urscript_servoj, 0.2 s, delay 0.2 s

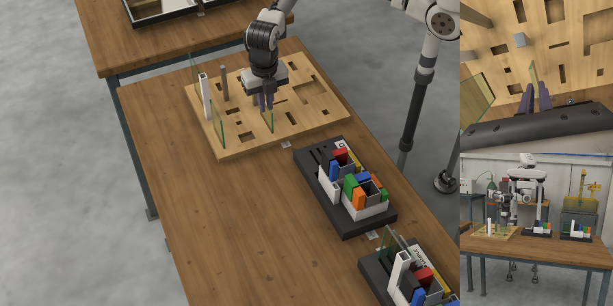R joints 70 95 -88 108 96 -90 -44, 701 -130 66, 0 0 -100, -99 13 0, 10. Torso joints 627. Base. Camera 1192 811 1071, -25 -62 -74, -89 45 -8
servoj([1.2223, 1.6665, -1.5346, 1.8877, 1.6709, -1.5737, -0.7754])
rq_move(231)
set_torso([0.627])
set_base([0.000, 0.000, 0.0000])

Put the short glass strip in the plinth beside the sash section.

servoj([1.2226, 1.6728, -1.5236, 1.8864, 1.6802, -1.5819, -0.7760])
rq_move(255)
